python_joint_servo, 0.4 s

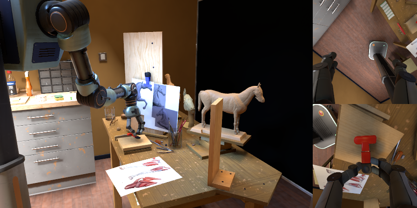R joints 19 -8 70 -20 -94 22, 499 -218 875, -8 -21 -98, 94 -34 0, 16, tips 0 -14 145, 12 19 146, -12 21 146. L joints 14 125 138 -55 76 -51, 314 327 1318, 0 0 -100, 0 -100 0, 126, tips 0 75 145, 12 -74 147, -12 -74 147. Torso joints 881. Camera -561 -846 1353, 87 42 -25, 43 -90 -1
right.servo_j([0.328, -0.146, 1.222, -0.341, -1.639, 0.389])
right.gripper.move(0.016)
right.move_thumb(0.000, -0.014, 0.145)
right.move_index(0.012, 0.019, 0.146)
right.move_middle(-0.012, 0.021, 0.146)
left.servo_j([0.244, 2.181, 2.402, -0.963, 1.320, -0.895])
left.gripper.move(0.126)
left.move_thumb(0.000, 0.075, 0.145)
left.move_index(0.012, -0.074, 0.147)
left.move_middle(-0.012, -0.074, 0.147)
torso.move(0.881)

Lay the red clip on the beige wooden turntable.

right.servo_j([0.342, -0.138, 1.127, -0.333, -1.560, 0.416])
right.gripper.move(0.002)
right.move_thumb(0.000, 0.010, 0.133)
right.move_index(0.012, -0.002, 0.137)
right.move_middle(-0.012, 0.000, 0.138)
left.servo_j([0.245, 2.178, 2.403, -0.965, 1.323, -0.894])
